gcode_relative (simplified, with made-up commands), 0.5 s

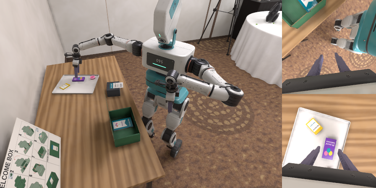R 264 -804 74, 13 -16 -98, -76 -65 0, 77. L 285 175 201, -17 0 -98, -93 -34 16, 50. Base. Camera 1016 448 953, -63 -43 -65, -56 83 0

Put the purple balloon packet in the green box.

T1 G91 G1 X-0.5 Y-1.2 Z-15.1 A0.0 B0.0 C-1.2 S77.3
